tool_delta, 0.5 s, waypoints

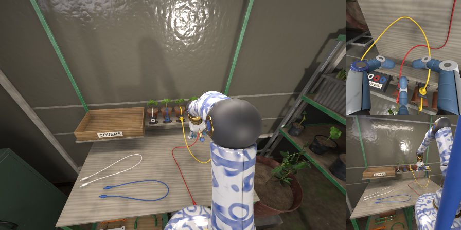R 152 565 549, 23 92 31, -91 9 40, 40, tips 0 -28 133, 25 14 133, -25 14 133. Base. Camera 795, 0 62 79, 100 0 0

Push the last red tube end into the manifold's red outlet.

R576480492520509570501t500500500i501500500m500500500 B500500500
